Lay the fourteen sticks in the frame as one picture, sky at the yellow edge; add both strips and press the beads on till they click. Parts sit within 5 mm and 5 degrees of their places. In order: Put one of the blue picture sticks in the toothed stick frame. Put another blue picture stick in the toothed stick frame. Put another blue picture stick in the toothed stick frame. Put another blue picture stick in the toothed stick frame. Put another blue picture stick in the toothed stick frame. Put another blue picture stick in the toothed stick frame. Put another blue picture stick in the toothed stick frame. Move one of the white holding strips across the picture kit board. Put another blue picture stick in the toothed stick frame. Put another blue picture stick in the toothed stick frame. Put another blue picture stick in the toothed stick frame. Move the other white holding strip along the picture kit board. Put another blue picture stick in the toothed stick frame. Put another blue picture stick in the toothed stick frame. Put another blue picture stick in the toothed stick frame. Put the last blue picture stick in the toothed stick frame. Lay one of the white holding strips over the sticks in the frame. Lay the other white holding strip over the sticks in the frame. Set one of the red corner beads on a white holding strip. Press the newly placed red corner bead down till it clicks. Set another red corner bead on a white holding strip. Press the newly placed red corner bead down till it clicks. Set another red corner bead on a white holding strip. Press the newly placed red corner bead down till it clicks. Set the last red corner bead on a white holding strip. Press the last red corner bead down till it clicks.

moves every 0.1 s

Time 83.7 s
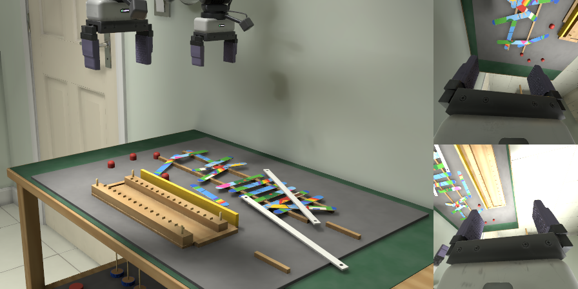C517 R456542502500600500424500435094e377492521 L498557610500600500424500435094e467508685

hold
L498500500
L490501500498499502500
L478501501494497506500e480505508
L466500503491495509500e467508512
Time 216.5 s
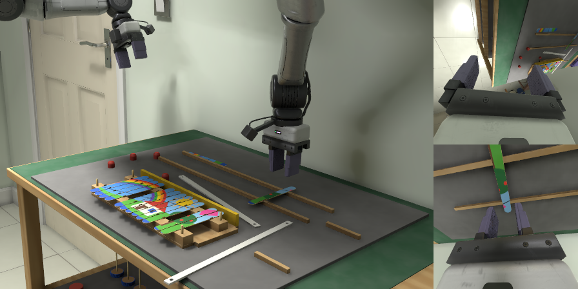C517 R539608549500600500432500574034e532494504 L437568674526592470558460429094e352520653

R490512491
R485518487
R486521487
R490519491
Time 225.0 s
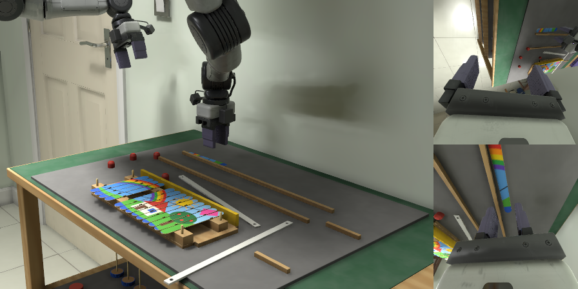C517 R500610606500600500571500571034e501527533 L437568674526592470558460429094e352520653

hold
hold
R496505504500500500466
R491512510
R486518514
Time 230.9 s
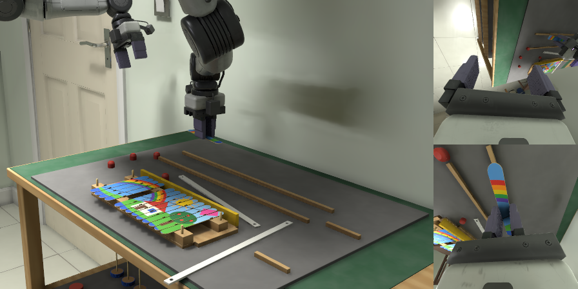C517 R492604604500600500585500553017e497530527 L437568674526592469558460429094e352520653

R478498450500528500500
R477501448500529501500
R478501449500529501500e478499451
R478501450500528500500e477495453
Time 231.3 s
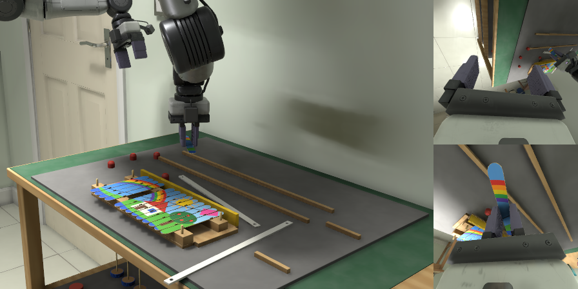C517 R482604582500600500599500513017e488531505 L437568674526592469558460429094e352520653

R478501451500528500500
R477501450500528500500
R478500450499528500500
R479500451499528500500
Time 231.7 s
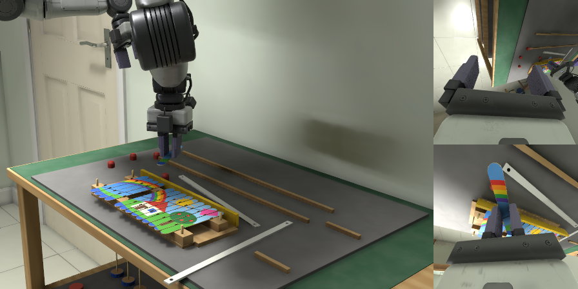C517 R472604561500600500596500471017e476526485 L437568674526592469558460429094e352520653

R479501451500528500500
R478502452500527500500
R480503456500525500500
R484507463500521500500
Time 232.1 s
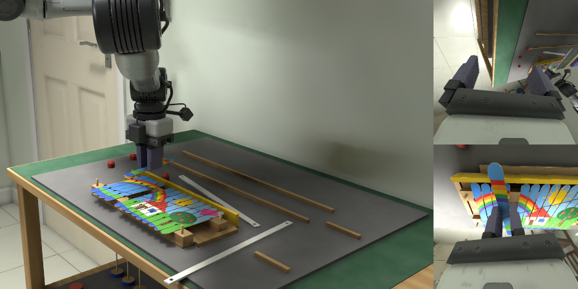C517 R463605540500600500577500436017e464518469 L437568674526592469558460429094e352520653

R489511474500515500500
R493515484500509500500
R497515494500504500500
R499513499
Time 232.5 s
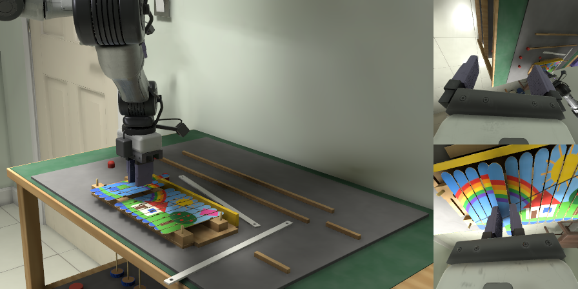C517 R460610532500600500566500425017e460516466 L437568674526592469558460429094e352520653

R500510500e502504504
R500507500
hold
R500501501
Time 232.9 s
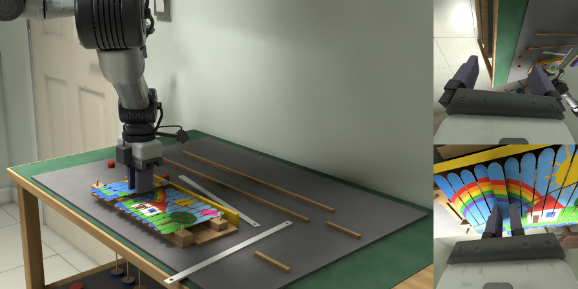C517 R460613532500600500566500425017e460517467 L437568674526592470558460429094e352520653

hold
R500500500
hold
R500502500
R500504500
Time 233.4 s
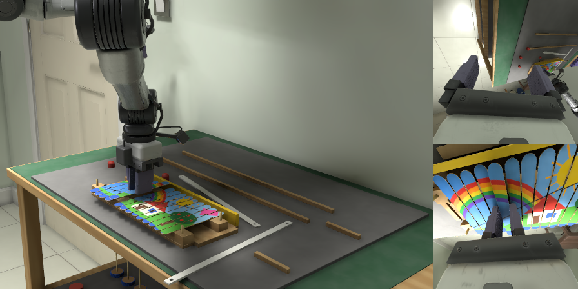C517 R460614532500600500566500425017e460517468 L437568674526592470558460429094e352520653

R500505500
R500505500
R500503500
R500502500
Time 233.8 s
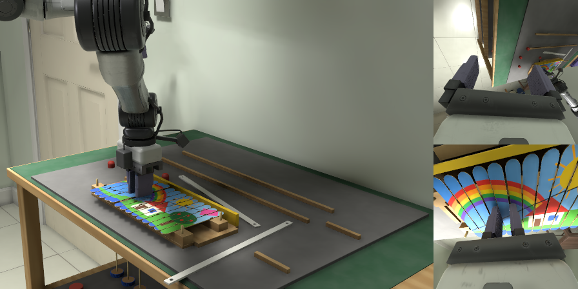C517 R460616532500600500566500425017e460518469 L437568674526592470558460429094e352520653

hold
hold
R500500500500500500506
hold
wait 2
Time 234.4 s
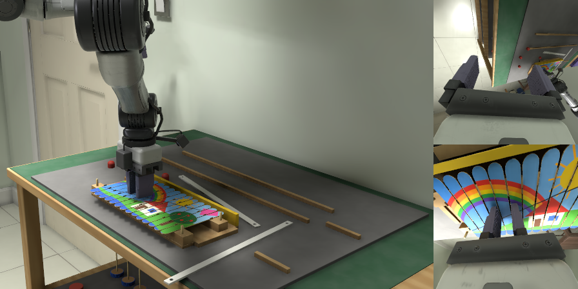C517 R460616532500600500566500425023e460518469 L437568674526592470558460429094e352520653

hold
hold
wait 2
R500493500
R502486499500499500500
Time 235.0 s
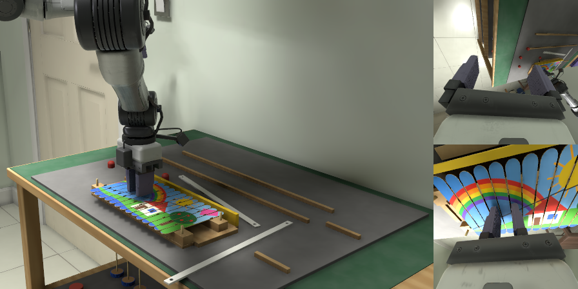C517 R460614532500600500566500425023e460518468 L437568674526592470558460429094e352520653

R510481497500493500500
R520480494500486500507
R534484490500476500500
R544490487500469500500
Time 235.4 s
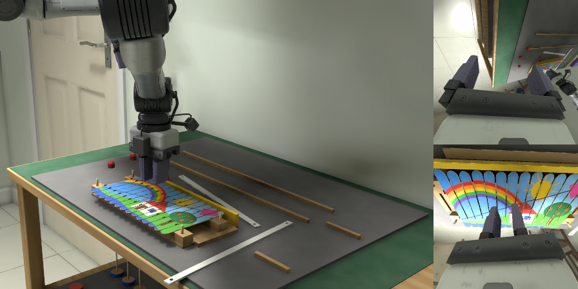C517 R471607529500600500584500445023e469512464 L437568674526592469558460429094e352520653

R549495486500465500500
R550497485500464500500
R550497485500464500500
R550497485500464500500
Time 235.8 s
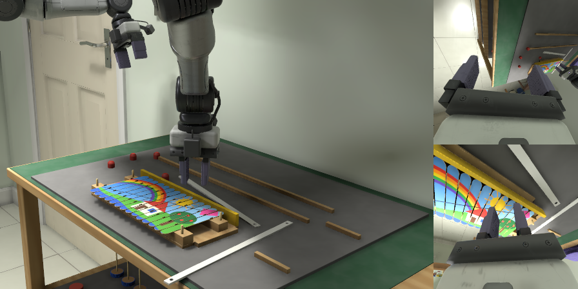C517 R492605522500600500600500496030e487504462 L437568674526592470558460429094e352520653

R550497485500464500500
R549498486500465500500
R543501488500469500500
R534505490500475500500
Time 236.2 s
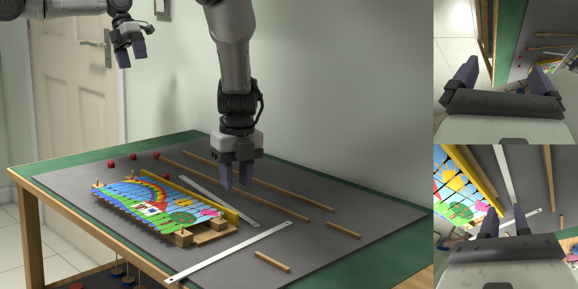C517 R512605517500600500590500543030e499498464 L437568674526592470558460429094e352520653

R519509494500485500500
R508512498500493500500
R502511500
R500507500
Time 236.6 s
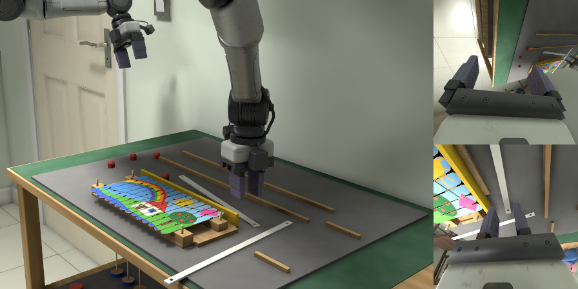C517 R516609516500600500586500552030e501499466 L437568674526592470558460429094e352520653

R500504499
hold
hold
hold
hold
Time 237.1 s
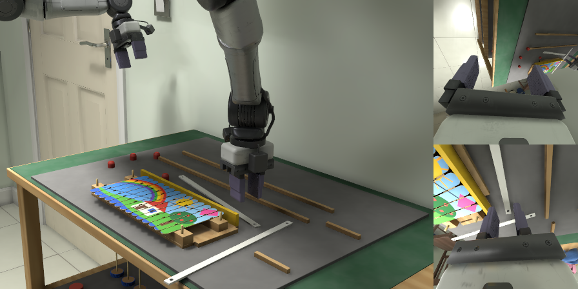C517 R516610515500600500586500551030e501500467 L437568674526592470558460429094e352520653

R496503507500500500491
R491505515
R485507524
R482508530
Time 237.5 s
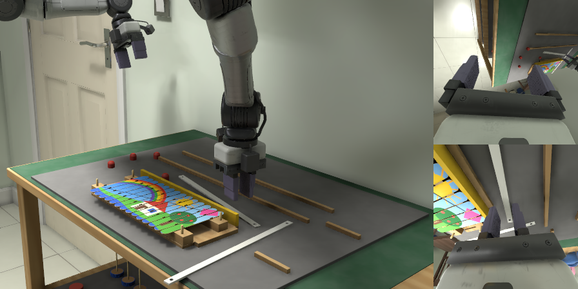C517 R512612521500600500586500551026e500503470 L437568674526592470558460429094e352520653

R479510536
R477512539e495523524
R479512535
R484512528
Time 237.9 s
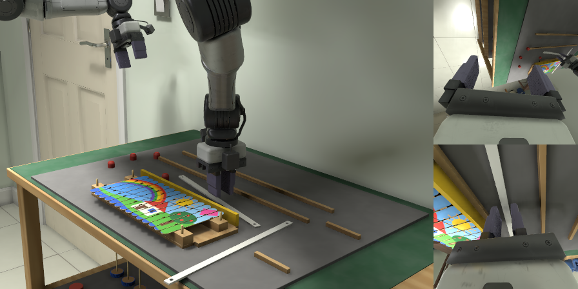C517 R502617538500600500586500551021e498513479 L437568674526592470558460429094e352520653

R489512516
R495510508
R499508503
R500506501
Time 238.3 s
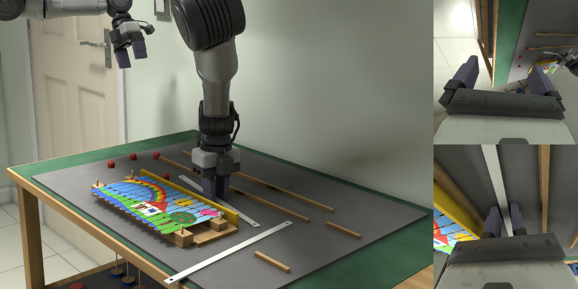C517 R500622542500600500586500551021e496517484 L437568674526592470558460429094e352520653

hold
R500501499
R500500500500500500491
R500500500
hold
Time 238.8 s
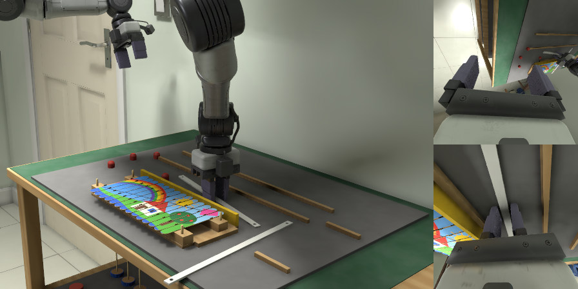C517 R500622542500600500586500551021e496518484 L437568674526592470558460429094e352520653

hold
hold
hold
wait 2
R500492500
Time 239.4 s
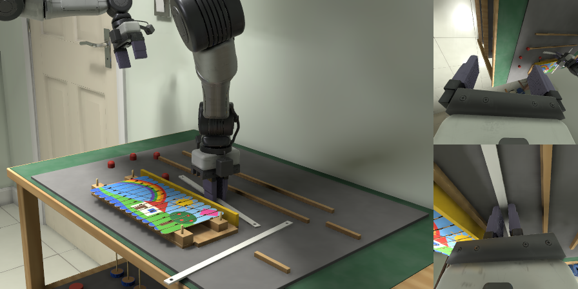C517 R500622542500600500586500551013e496518484 L437568674526592470558460429094e352520653

R500483500
R500472499
R497465498500499500500
R482467491500496500500
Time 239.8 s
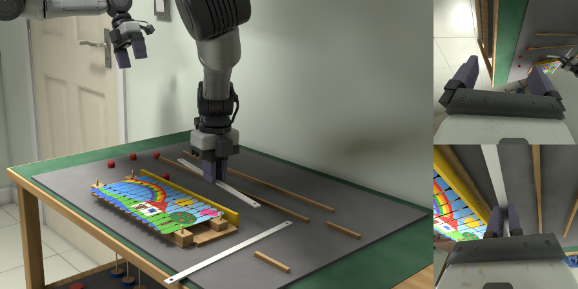C517 R499609541500600500585500553013e497512478 L437568674526592469558460429094e352520653

R466474484500493500500
R457487480500491500500
R458498480500491500500
R467505484500492500500
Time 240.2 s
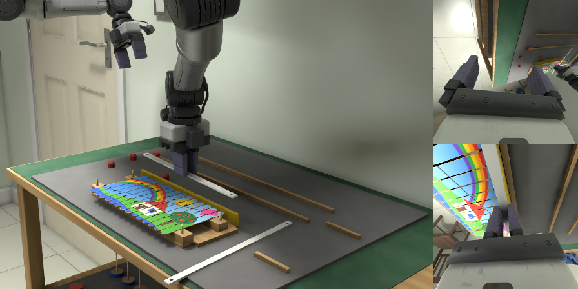C517 R482604533500600500578500563013e493508470 L437568674526592469558460429094e352520653

R476509489500495501500
R488511494500497500500
R496512498500499500500
R499510500
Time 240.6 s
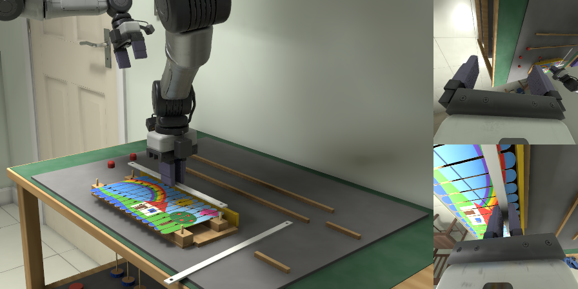C517 R477609531500600500575500566013e490510469 L437568674526592470558460429094e352520653

R500508500
R500505500
hold
hold
R500500500
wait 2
R500501500
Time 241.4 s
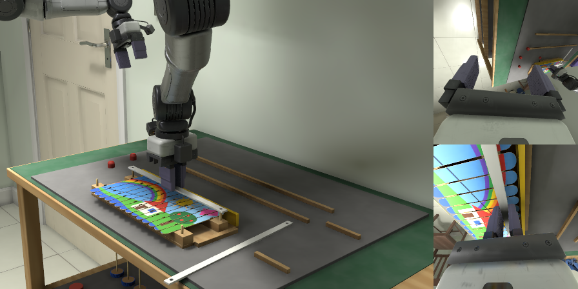C517 R477611531500600500576500566013e489511470 L437568674526592470558460429094e352520653

R500503500
R500504500
R500504500
R500505500
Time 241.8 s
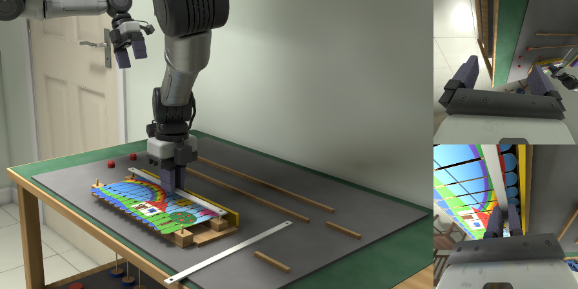C517 R477612531500600500576500566013e489511471 L437568674526592470558460429094e352520653

R500506500
R500505500
R500505500
hold
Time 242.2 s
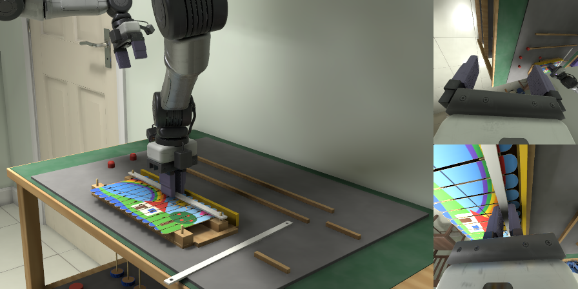C517 R477615531500600500576500566013e489513472 L437568674526592470558460429094e352520653

R500502500
hold
hold
R500500500500500500506
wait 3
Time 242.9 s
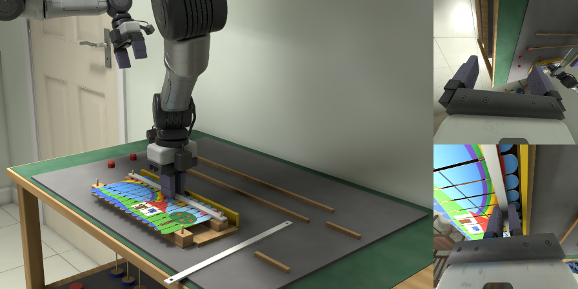C517 R477615531500600500576500566015e489513472 L437568674526592470558460429094e352520653

hold
hold
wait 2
R500493500
R501486499500501500500
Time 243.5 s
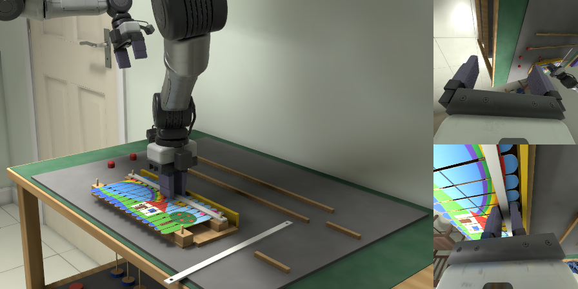C517 R477614531500600500575500566019e489512472 L437568674526592470558460429094e352520653

R510482494500508500500
R521482489500516500510
R534485483500526500500
R542491479500533500500
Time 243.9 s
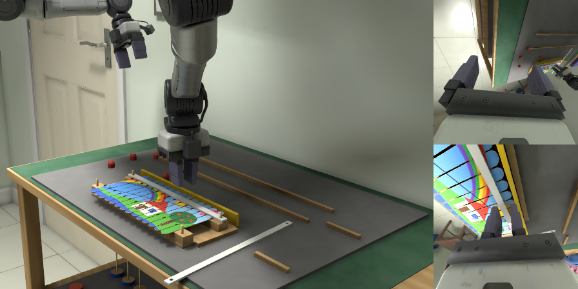C517 R486607526500600500589500547021e491506466 L437568674526592469558460429094e352520653

R546495477500537500500
R547497477500538500500e509485491
R547497476500538500500
R548497477500537500500
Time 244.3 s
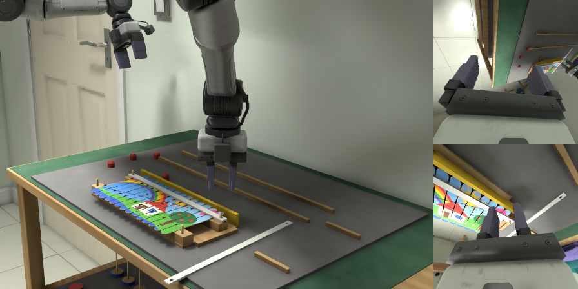C517 R506605516500600500600500492029e494499462 L437568674526592470558460429094e352521653

R547497476500537500500
R546498477500537500500
R540501479500532500500
R532505484500525500500
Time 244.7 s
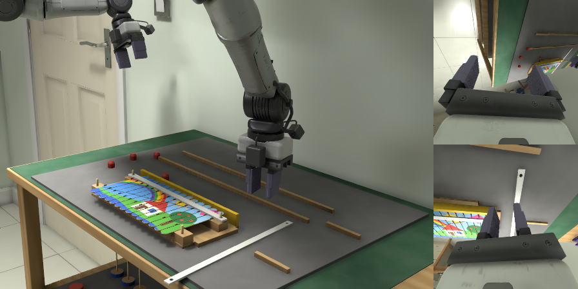C517 R525605506499600500582501442029e496497461 L437568674526592469558460429094e352521653

R520509491500516500500
R509512496499507499500
R502511499
R499508500500500500500
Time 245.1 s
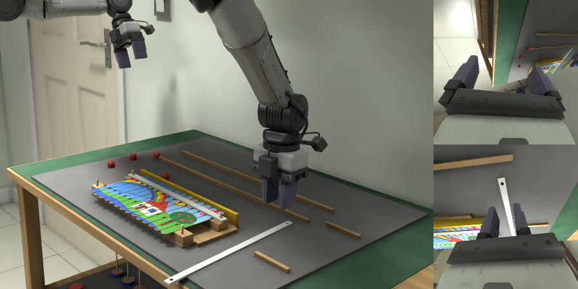C517 R531608504500600500572500430029e496500464 L437568674526592470558460429094e352521653

R500504500
R500502500
hold
hold
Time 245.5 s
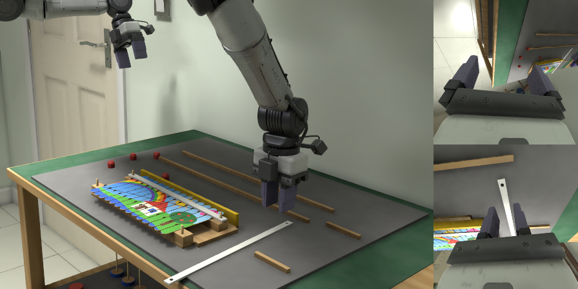C517 R531610504500600500572500430029e496501464 L437568674526592470558460429094e352521653

hold
R494502494500500500491
R488504487
R481507480
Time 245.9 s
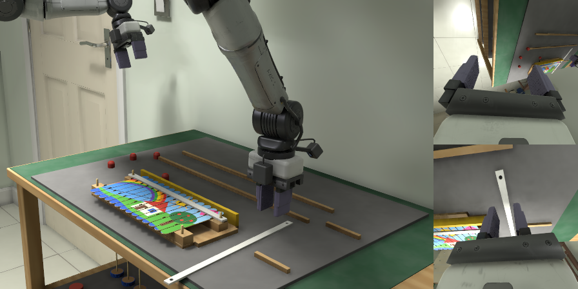C517 R527611500500600500572500430029e495500463 L437568674526592469558460429094e352521653

R476509475
R471510470
R469511467
R472512471
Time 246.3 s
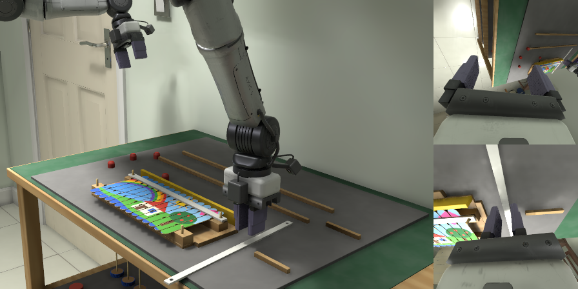C517 R515616487500600500572500430020e490498458 L437568674526592469558460429094e352521653

R477512477500499500500
R486512485
R493511493
R498508498
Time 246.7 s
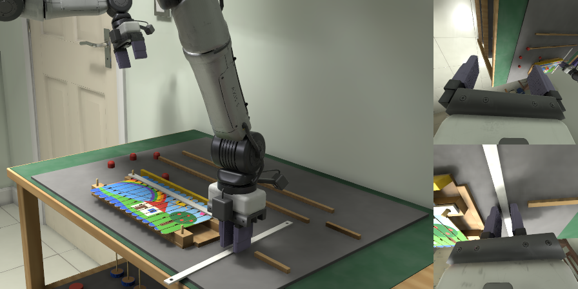C517 R509621482500600500572500431020e487499458 L437568674526592470558460429094e352521653

R500506500
hold
R500501500
hold
R500500500500500500491
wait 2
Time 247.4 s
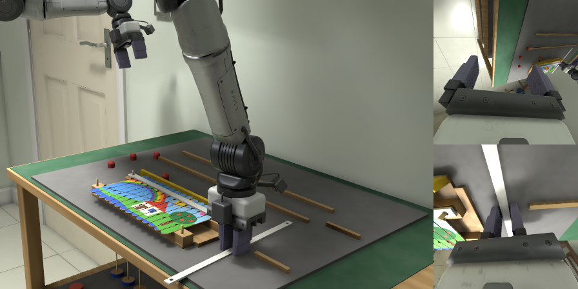C517 R509622482500600500572500431020e486501459 L437568674526592470558460429094e352521653

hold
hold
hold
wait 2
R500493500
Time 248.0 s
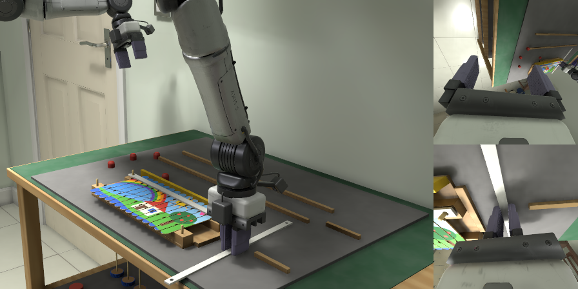C517 R509622482500600500572500431013e486501459 L437568674526592470558460429094e352521653

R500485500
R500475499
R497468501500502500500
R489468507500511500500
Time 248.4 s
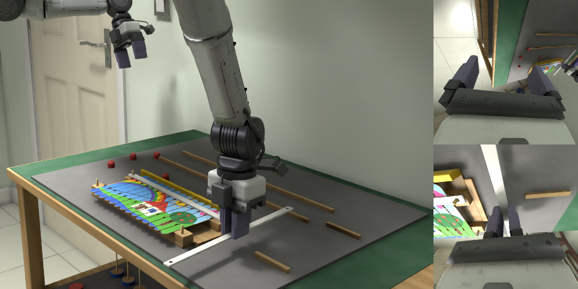C517 R509612482500600500572500430013e487492453 L437568674526592469558460429094e352521653

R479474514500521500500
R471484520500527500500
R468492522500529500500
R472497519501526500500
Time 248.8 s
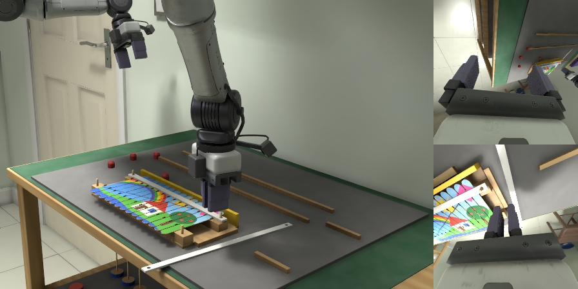C517 R500604488500600500547500412011e481489449 L437568674526592469558460429094e352521653

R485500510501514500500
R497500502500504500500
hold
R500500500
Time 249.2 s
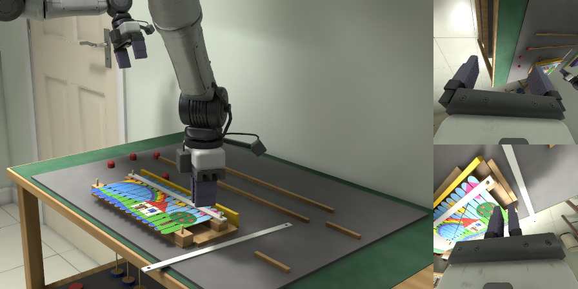C517 R495604492500600500530500405011e478490449 L437568674526592470558460429094e352521653

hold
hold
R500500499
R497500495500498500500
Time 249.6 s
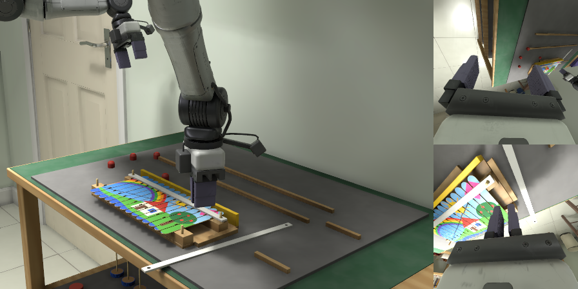C517 R494604491500600500531500405011e478490449 L437568674526592470558460429094e352521653

R492500488500496500518
R487499480500493500500
R483499473500490500500
R480500467500488500500
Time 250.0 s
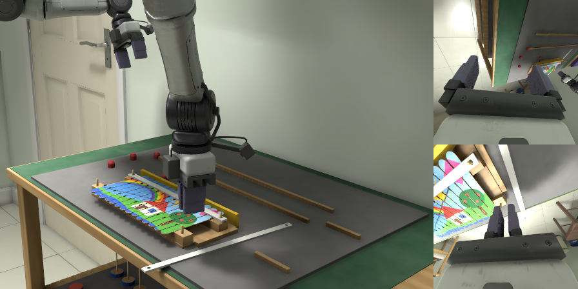C517 R488604482500600500542500409015e478486446 L437568674526592469558460429094e352521653

R477501463500486500500
R478503466500487500500
R483507473500490500500
R491510486500495500500
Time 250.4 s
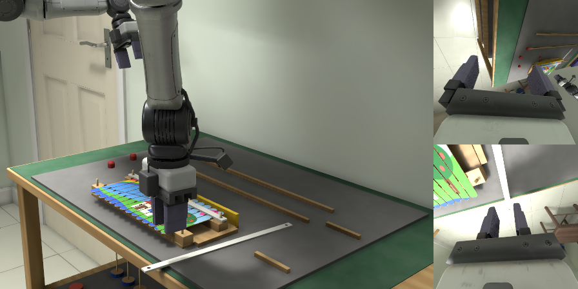C517 R480606469500600500557500418029e476481444 L437568674526592469558460429094e352521653

R496512495500498500500
R499510499
R500507500
R501504500
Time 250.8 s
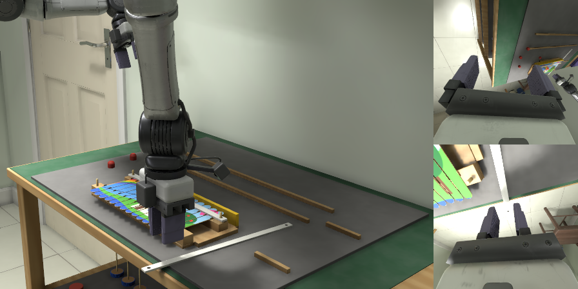C517 R480610468500600500558500418029e474485445 L437568674526592470558460429094e352521653

hold
hold
hold
hold
R506502505500500500491
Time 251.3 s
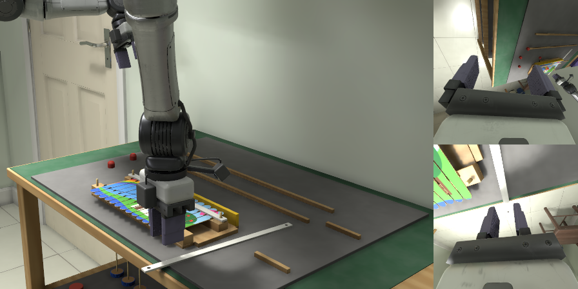C517 R480610468500600500558500418029e474485445 L437568674526592469558460429094e352521653

R514505510
R523507516
R528508519
R534510523
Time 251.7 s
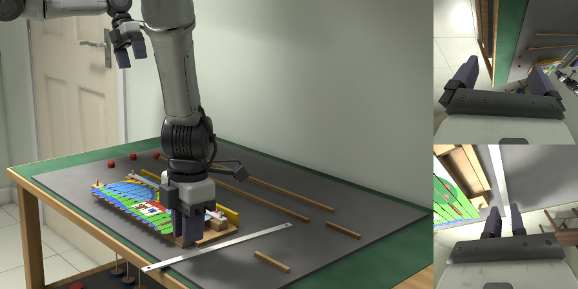C517 R490613475500600500558500418020e478489448 L437568674526592470558460429094e352521653

R536512525
R533512524
R526511518
R516511511
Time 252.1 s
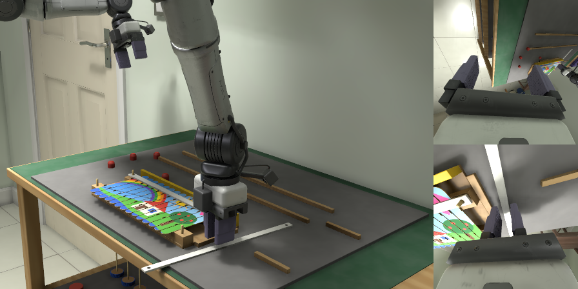C517 R503618485500600500558500418020e484497455 L437568674526592470558460429094e352521653

R507511505
R502509501
R500506500
hold
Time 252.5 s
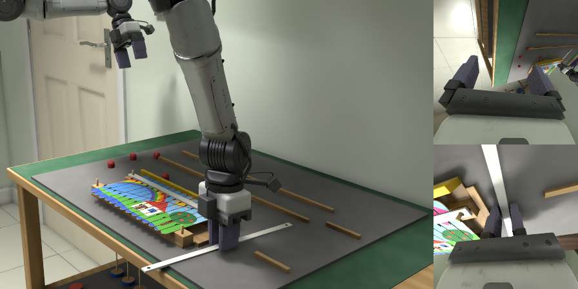C517 R504622485500600500558500418020e484501458 L437568674526592470558460429094e352521653

R500501500
R500500500500500500491
R500500500
hold
hold
